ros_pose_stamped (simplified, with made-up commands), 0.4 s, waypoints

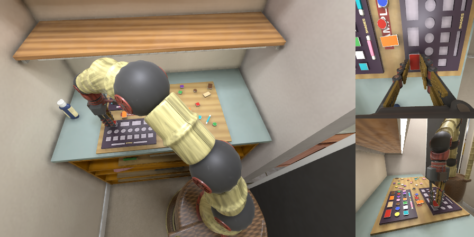R 573 397 61, 1 1 -100, -98 18 -1, 28. Camera 45 177 776, 52 -15 -84, -28 -96 1
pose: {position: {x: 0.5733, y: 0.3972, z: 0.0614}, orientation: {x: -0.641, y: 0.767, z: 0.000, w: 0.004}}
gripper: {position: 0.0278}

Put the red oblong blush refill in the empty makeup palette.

pose: {position: {x: 0.5746, y: 0.3987, z: 0.0502}, orientation: {x: -0.641, y: 0.768, z: 0.000, w: 0.005}}
gripper: {position: 0.0202}
